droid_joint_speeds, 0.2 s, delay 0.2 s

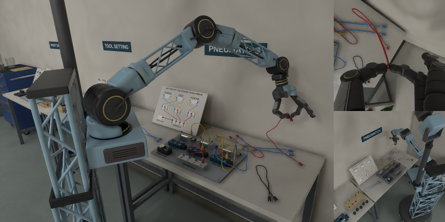R joints -22 61 -22 62 3 50 42, 967 96 256, 21 -26 -94, 82 -48 31, 5, tips 0 -17 158, 30 94 176, 0 11 160, -30 94 176. Torso joints 662. Camera 58 -880 795, 23 90 -37, 96 -27 -6

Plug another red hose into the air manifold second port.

[0.04, -0.47, 0.11, 0.44, 0.28, -0.43, 0.18, 1.00, 0.000, -0.005, 0.002, 0.000, 0.000, 0.000, 0.000, 0.008, 0.005, 0.000, 0.000, 0.000, 0.000]
